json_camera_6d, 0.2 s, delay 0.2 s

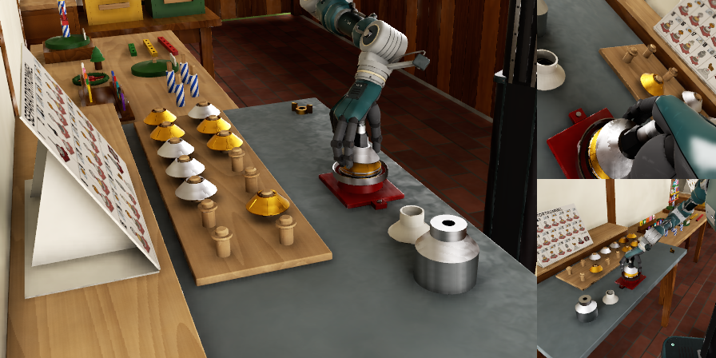R 180 -49 1378, 10 93 35, -71 31 -63, 79, tips 15 -2 124, 24 94 125, 6 92 125, -10 40 64, -21 39 57. Base. Camera 615, -4 -91 -42
{"arm": {"position": [0.180, -0.049, 1.378], "rotation": [0.693, 0.187, -0.696, -0.714, 0.307, -0.629], "gripper": 0.079, "thumb": [0.015, -0.002, 0.124], "index": [0.024, 0.094, 0.125], "middle": [0.006, 0.092, 0.125], "ring": [-0.010, 0.040, 0.064], "little": [-0.021, 0.039, 0.057]}, "base": [0.000, 0.000, 0.000]}

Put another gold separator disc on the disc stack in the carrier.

{"arm": {"position": [0.180, -0.049, 1.378], "rotation": [0.693, 0.187, -0.696, -0.714, 0.307, -0.629], "gripper": 0.096, "thumb": [0.015, -0.013, 0.123], "index": [0.024, 0.106, 0.124], "middle": [0.006, 0.107, 0.125], "ring": [-0.010, 0.040, 0.066], "little": [-0.021, 0.039, 0.059]}, "base": [0.000, 0.000, 0.000]}
